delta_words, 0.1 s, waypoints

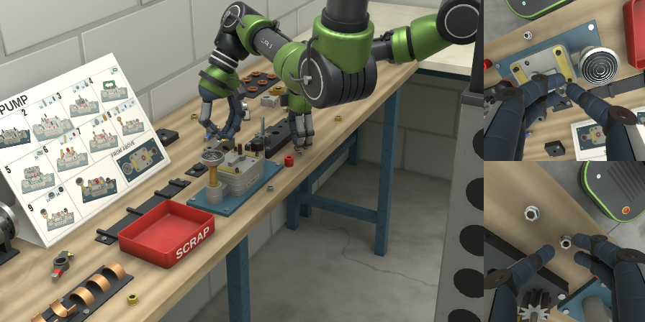R 118 744 1508, 1 100 -5, 29 -5 -96, 20, tips 0 -19 145, 12 18 146, -12 18 146. L -60 620 1312, 4 100 3, -85 5 -53, 1, tips 0 10 145, 12 -8 146, -12 -9 147. Base. Camera 1578, -2 47 88, 100 3 0

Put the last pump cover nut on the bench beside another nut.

R up 1 near 1 ccw 1 close 1t500500500i500501500m500500500 L right 48 down 47 near 32 ccw 6 close 1t500493497i500505498m500507497 B500500500
